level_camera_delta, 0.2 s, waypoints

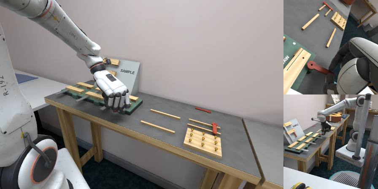R -102 349 548, -4 100 -4, 89 2 -46, 1, tips 24 50 155, 26 81 157, 9 64 89, -14 61 80, -32 59 73. Base. Camera 392, 3 42 91, 100 -6 0

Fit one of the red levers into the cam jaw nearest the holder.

R499509500500500501499t501512494i502489494m500500500r500500500l501500501 B500500500
